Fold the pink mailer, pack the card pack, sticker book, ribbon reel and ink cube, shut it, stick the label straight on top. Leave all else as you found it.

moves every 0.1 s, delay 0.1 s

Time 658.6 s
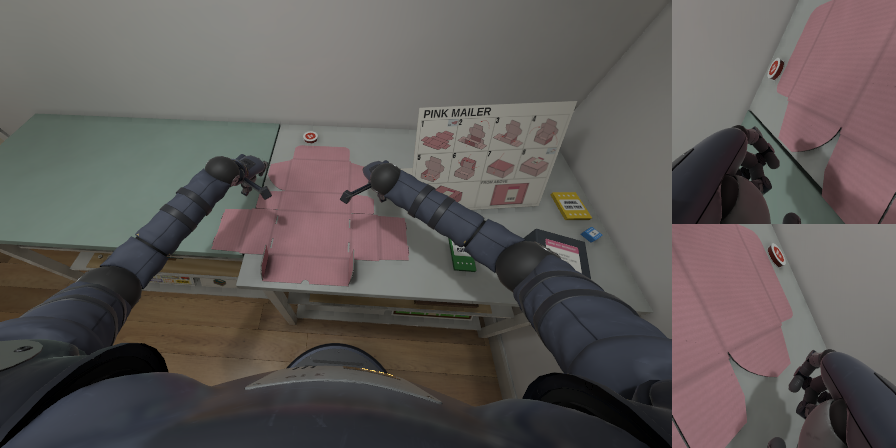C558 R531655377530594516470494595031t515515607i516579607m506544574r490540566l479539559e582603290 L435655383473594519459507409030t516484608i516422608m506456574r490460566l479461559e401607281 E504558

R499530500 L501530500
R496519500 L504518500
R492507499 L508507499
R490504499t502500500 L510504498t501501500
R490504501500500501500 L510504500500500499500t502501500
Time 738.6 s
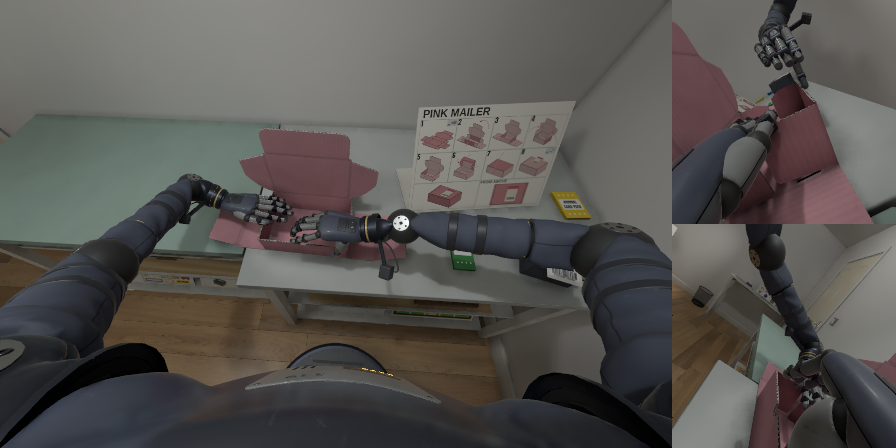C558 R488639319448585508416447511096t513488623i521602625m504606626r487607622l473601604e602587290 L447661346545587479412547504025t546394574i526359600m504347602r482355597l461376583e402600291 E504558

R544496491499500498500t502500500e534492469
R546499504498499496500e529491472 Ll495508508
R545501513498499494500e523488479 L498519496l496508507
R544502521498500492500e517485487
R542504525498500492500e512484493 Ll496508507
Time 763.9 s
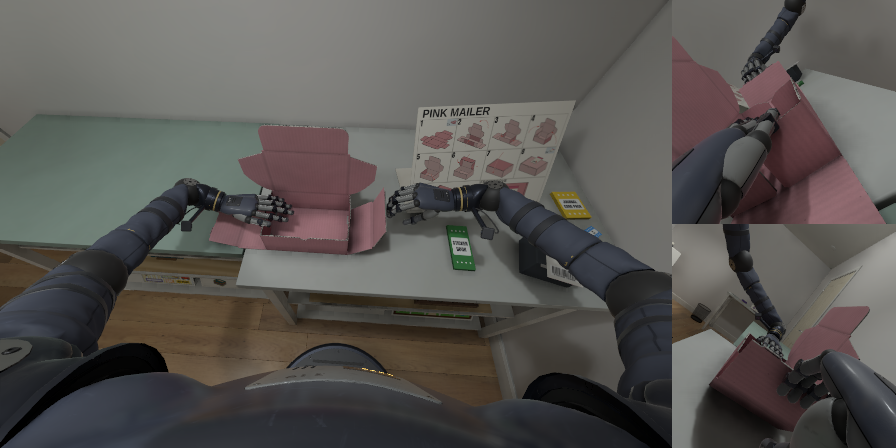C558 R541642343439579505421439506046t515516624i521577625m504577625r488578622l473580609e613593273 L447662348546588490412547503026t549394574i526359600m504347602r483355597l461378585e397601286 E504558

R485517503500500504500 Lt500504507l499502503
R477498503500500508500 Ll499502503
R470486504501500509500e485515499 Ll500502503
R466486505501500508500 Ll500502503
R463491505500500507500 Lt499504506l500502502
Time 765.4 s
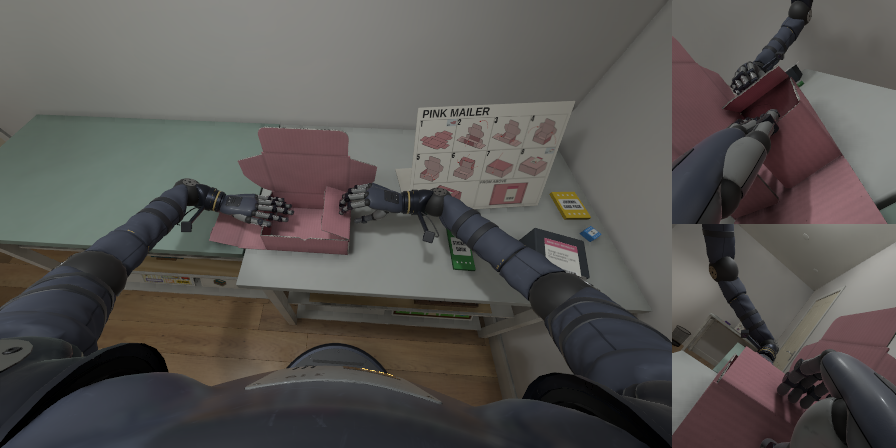C558 R509642345428569505431428505046t515516624i521577625m504577625r488578622l473580609e594606278 L447662348547588492412547504026t548394575i526359600m504347602r483355597l460377586e397601286 E504558

R487504506500500488500
R489506506500502484500
R493507505501503484500 Lt501502504l499501500
R496507505502502487500m500499500 Ll498501500
R496507505502502489500 Li500500499l498501500
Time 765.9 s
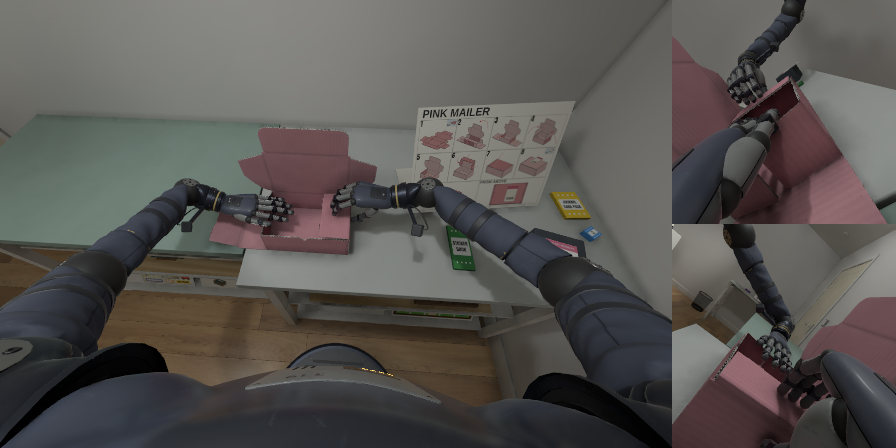C558 R505644347446584508416445506047t515516624i521577625m504579626r488578622l473580609e596601283 L447662348547588492412547504026t549394574i526359600m504347602r483355597l461377585e397601286 E504558

R496506504502502490500 Lt501504504l499502500
R497507504503502489500e505484511 Lt500503504i500500499l499502501
R497510505505503486500t499501500m500499500 Lt503505505i500496495l499502500
R497511505506503486500t500508499i500496500m500497499r500495500l500495500 Lt503504505l499502500
R498508503506502489500i500496500 Ll499500498
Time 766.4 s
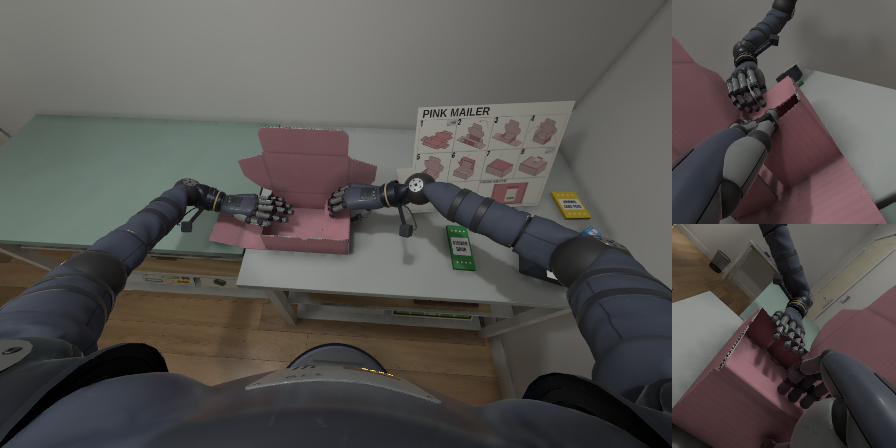C558 R505647348466593517407465506047t515516624i521578625m504578626r488578622l473580609e599593289 L447661348547588492412547504025t549394574i526361602m504347602r483355597l460377585e397601286 E504558

R500506502506502492500i500496500r500495500l500495500 Ll499500498
R500506503506502494500t500505500i500496500m500498500r500497500l500497500 Lt501503506l499499497
R499506503506502494500i500495500 Li501497496l499500497
R499506503507502494500m500498500r500498500l500498500 Ll499499497
R500506503507502495500t500504500i500495500m500498500r500498500l500498500 Lt500504505l500499496
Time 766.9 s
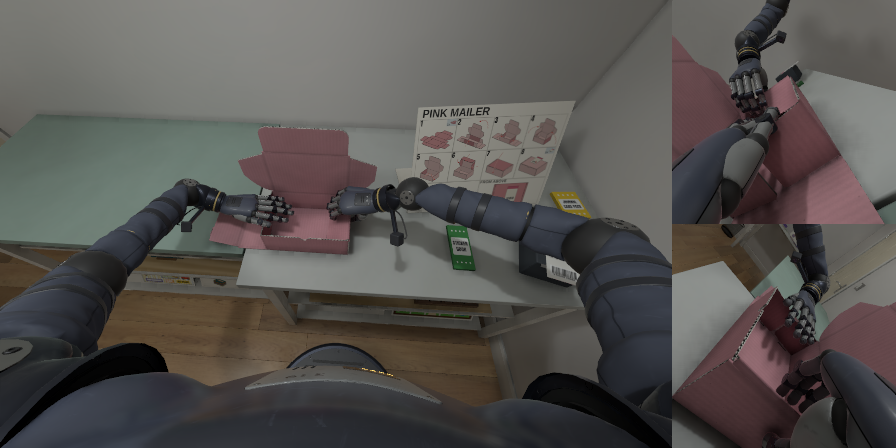C558 R505649348480593529403477507038t515522624i521575625m504574625r488571622l472573609e600587292 L447662347546588491412547504024t550393572i526360601m504347602r483355597l460375582e397601286 E504558

R500506503507502495500t500505499m500498500r500498500l500498500 Lt499505508l500500499
R501506503507502495500t500505499i500495499m500498500r500498500l500498500 Lt503506507
R501506502507501496500t500505499m500498500r500498500l500498500e501506495 Lt504506509l500502503
R501506501508501496500t500505499i499495499m500498500r500498500l500498500e501509493 Lt503506509
R500505502508501496500t500506500i499495500m500498500 Ll500502503
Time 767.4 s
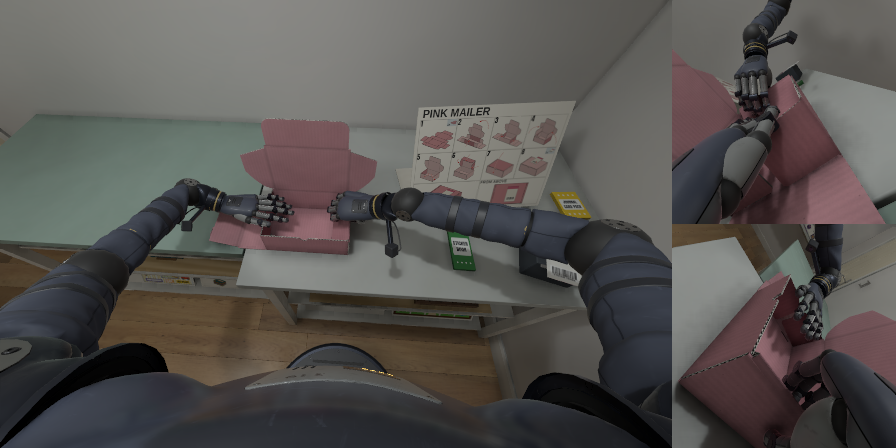C558 R506651348488590543402484506031t515526623i521571625m504571625r488568622l472570609e601587291 L447662347546588489412547503025t552394572i527360601m504347602r483355597l460375581e398601287 E504558

R500505502507502497500t500506499i499494499m500498500r500499500l500499500 Lt503507509l500502503
R501505502507502498500t501508499i500493499m500497500r500498500l500498500 Lt504508509
R501505502508501498500t501510498i500493499m500497500r500498500l500497500 Lt504508509l500502503
R500504502508501498500t501510498i500493499m500497499r500498500 Lt503507509l500502503
R501504503507501498500t501511497i500491498m500497499r500498500l500498500 Lt501506509i500497496l500502503
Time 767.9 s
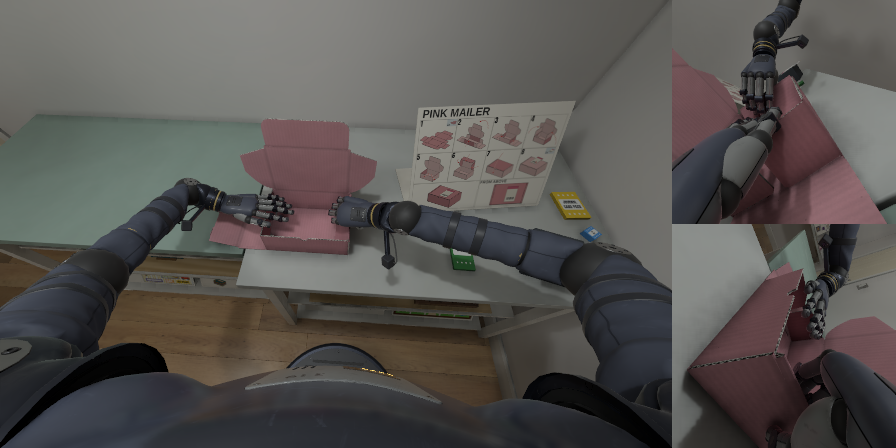C558 R507652348493583556401487506023t515529623i521568625m504567625r488565622l472567609e601594285 L447662348546588489412547503027t552395574i527360601m504347602r483355597l460377583e398601287 E504558

R501505503507501498500t501512497i500490498m500497499r500498500l500498500 Ll500502503
R501505503507502498500t501512497i499489498m500497500 Ll500502503
R501505503507502498500t502513496i499489497m500497499r500499500 Lt502506508l500502503
R501505504505501498500t502514496i499488497m500496499r500498500l500499500 Lt502506507
Rt502515496i500487497m500495499 Lt503506507l500502503
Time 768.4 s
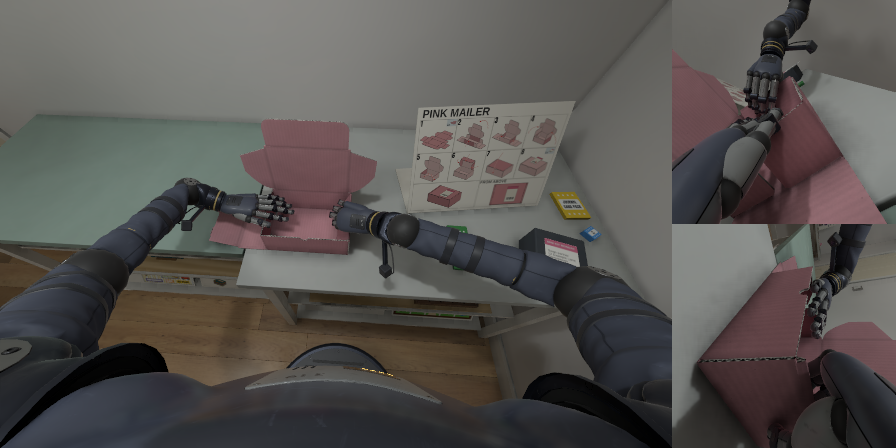C558 R507652348496574567401489507019t514532623i521567625m504565624r488563622l472565609e601602279 L447662348546588490412547503027t552395575i526360601m504347602r483355597l460377584e398601287 E504558

Rt503516495i500487496l500499500
Rt503517495i499486496m500495499r500499500l500499500 Ll500503504
Rt503519494i499485496m500494498r500499500l500498500 Lt501505506
Rt503520493 Lt501505506l500503503
Rt504521493m501494498r500498500 Lt503505506
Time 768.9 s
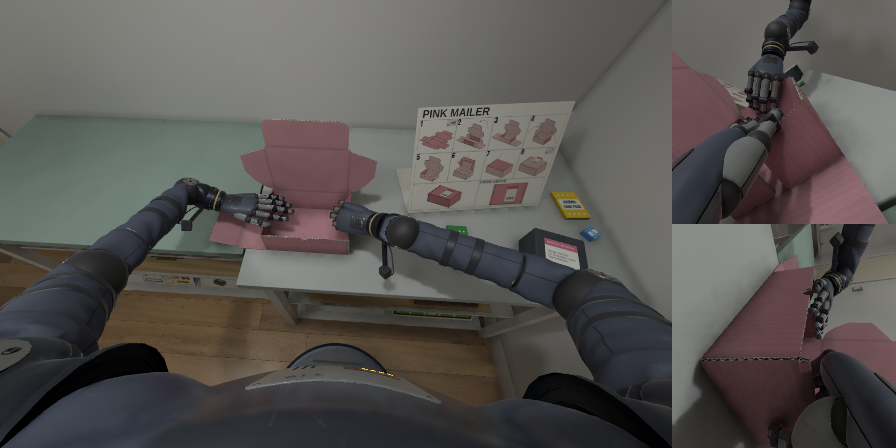C558 R507652348496574567401489507016t514533623i521565625m504563625r488561622l472563609e600602278 L447661348547588491412547503027t551396576i526359601m504347602r483355597l459376584e398601287 E504558

R500509505500500497500 Lt503505506l501503503
R500516505499500494500t503515495i499488496m500495498 Lt502505506l501503503
R500517504499501495500t503511497i499491498m500497499r500497499 Ll501503504
R500515504t504509498i500494499m500499500r500498499 Lt502504505l500502503
R500511504t505507498i500496499
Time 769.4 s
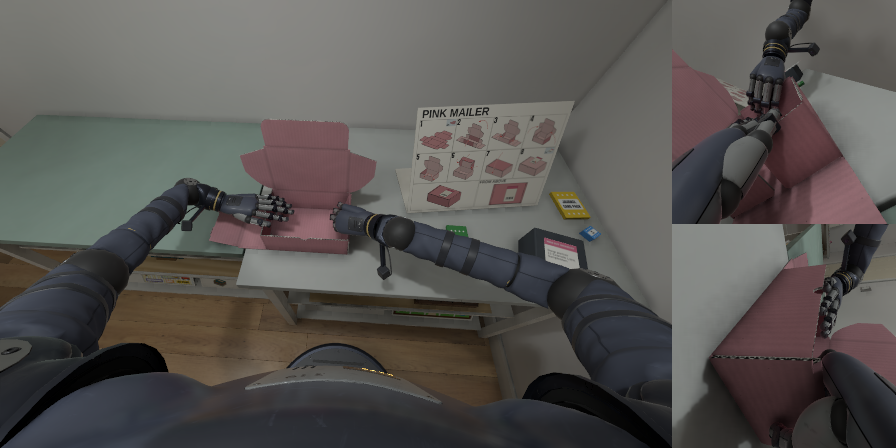C558 R507655349500573568400494507014t513533623i520563625m504561624r488559622l472562609e599603279 L447662348546588490412547503027t551395575i526359601m504347602r483355597l460378585e398601287 E504558

Rr500499500 Lt501503505
R501508503498500499500t505507499i500496499m500499500 Lt500503505
Rt504506499i500497499m500500499
Rt504508498i500496499m500499500
Rt504518494i500490497m500497499
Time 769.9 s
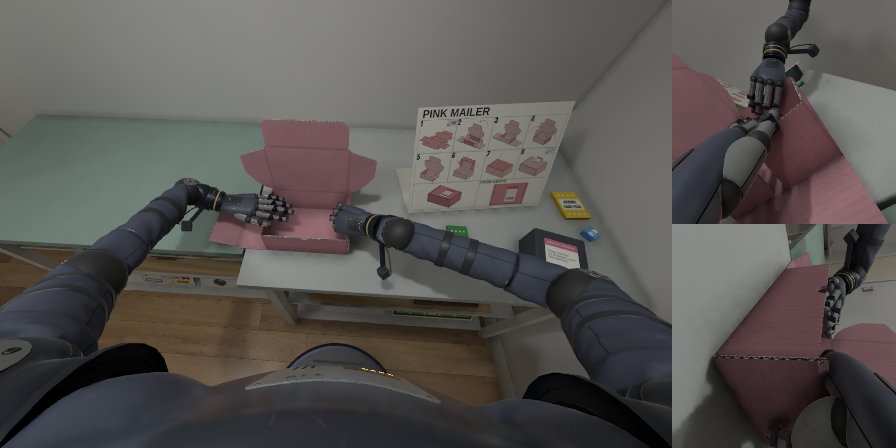C558 R507655349500573568400494506016t515532624i521563625m504562624r487559622l472562609e599603279 L447662348547588491412547504027t551395575i526359601m504347602r483355597l460377585e398601287 E504558

Rt505528488i500485495m500493498r500498499 Lt500503505l501503504
Rt505529487i500484494m500493497
Rt506528488i499484494m501493497r501495498l501498500 Lt500503504l501503503
R499504502m501493497 Lt499502504l501503504
R498502502 Lt499502504
